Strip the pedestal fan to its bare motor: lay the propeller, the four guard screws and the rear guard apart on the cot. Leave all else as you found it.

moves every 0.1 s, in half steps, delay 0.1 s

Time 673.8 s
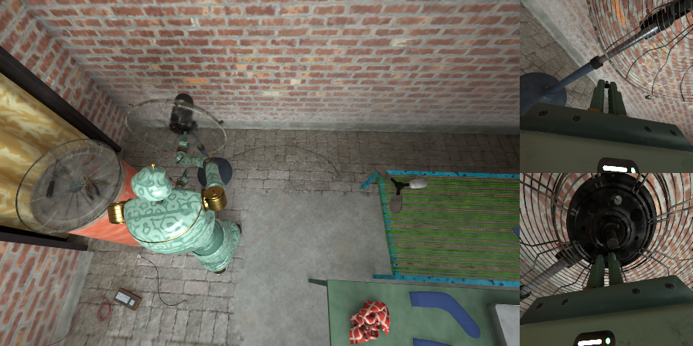C566 R353842478503499600518402498009e412812399 L337911437512524596573432508009e297847346

R502498501498500434500
hold
hold
hold
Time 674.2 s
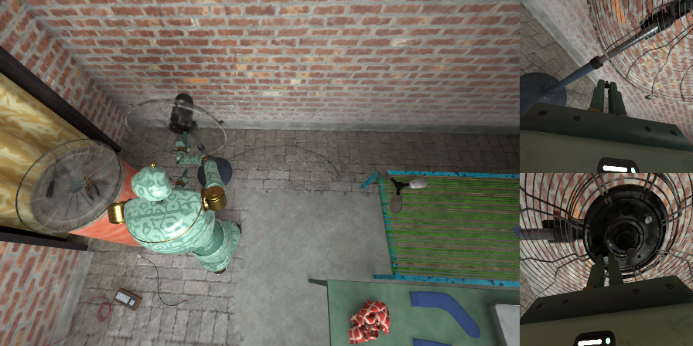C566 R353842478502499600479402499009e412809400 L337911437512524596573432508009e297847346

R502498501500500547510
R502498501502498593509
R502500501503498611500
R501502498502498613500
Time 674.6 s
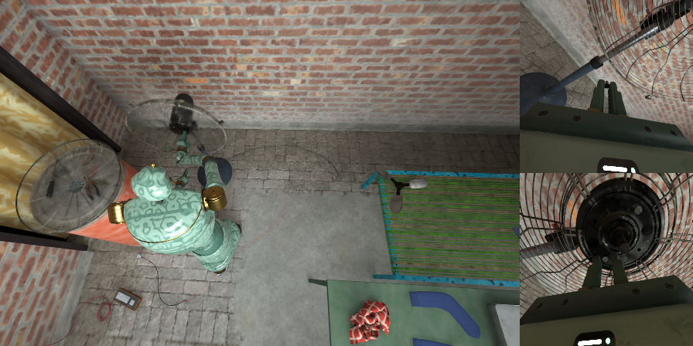C566 R353842479503499600522403498018e413814399 L337911437512524596573432508009e297847346

R500500497500496612500
R500498497502496610500e505520489
R501500498503498611500
R500500500502498613500
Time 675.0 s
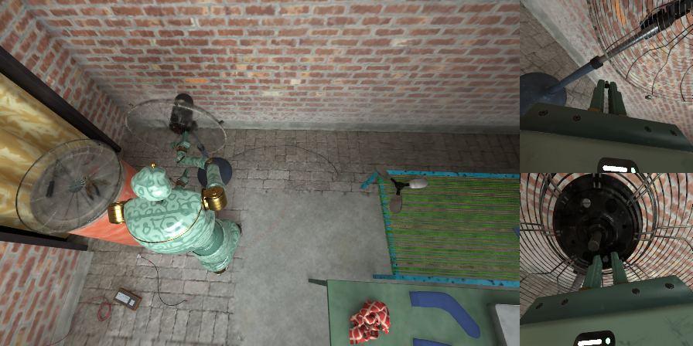C566 R353842479502499600582443498018e414817397 L337911437512524596573432508009e297847346

R500500500502498610500
R500498500502498610500
R501500498503498611500e499518487
R501498498502498613500
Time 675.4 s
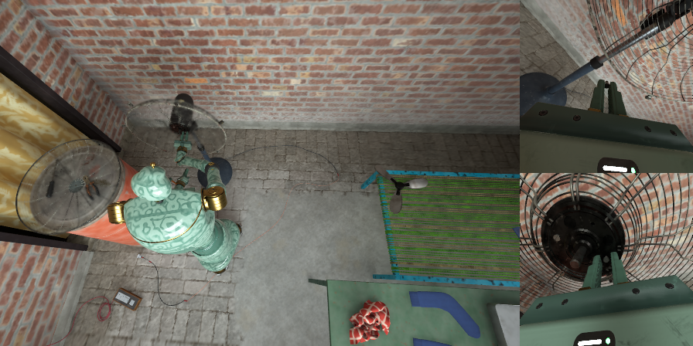C566 R353842479503499600597523498018e414823393 L337911437512524596573432508009e298847346

R500500500502496610500
R500498500502498610500
R500498497502498613500
R500500497502498613500
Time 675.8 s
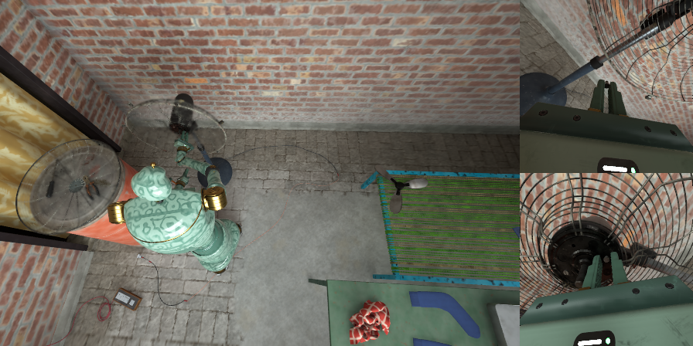C566 R353842479503499600548588500018e414827390 L337911437512524596573432508009e297847346

R501500498502498610500e495512486
R502500501502498610500
R500500500502498610500
R501498498502498610500
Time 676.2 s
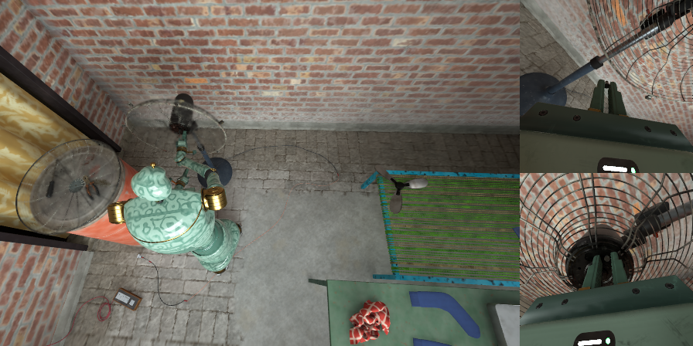C566 R353842479503499600457590502018e412830385 L337911437512524596573432508009e297847346

R501498498502498613500
R500498500502496613500
R500500500503496611500e494506488
R501500498502498610500
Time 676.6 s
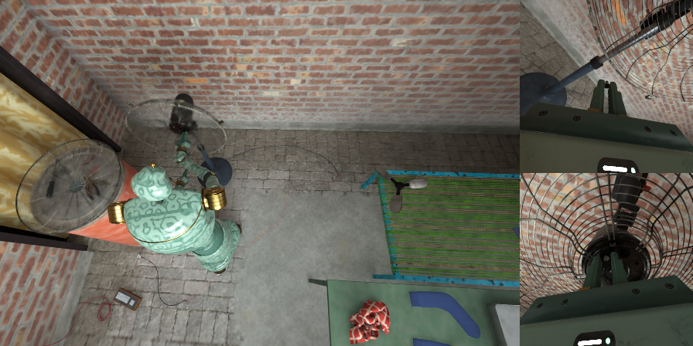C566 R353842479502499600404528503018e410833381 L337911437512524596573432508009e297847346

R500498500500498612500
R500498500501498604500
R501500498502498566500
hold
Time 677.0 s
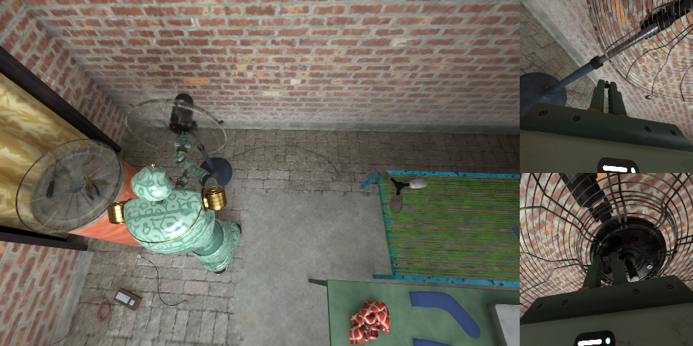C566 R353842479503499600409459502018e408834379 L337911437512524596573432508009e298847346

R500500500500500503500
hold
hold
R503500500500502453482
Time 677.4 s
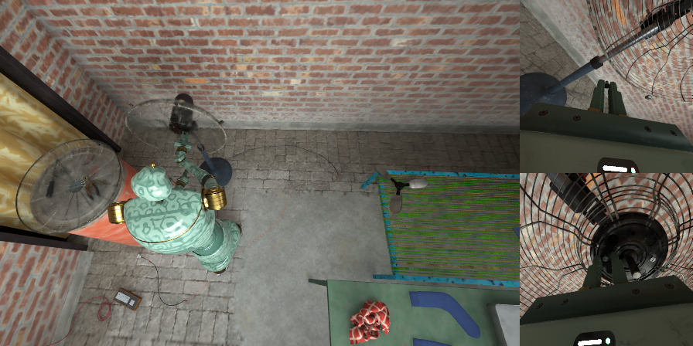C566 R353842479502499600413450501018e408834379 L337911437512524596573432508009e298847346

R503500500498502407500e513494517
R502498501498502390500
R500498500500502388500
R500498500500502388500
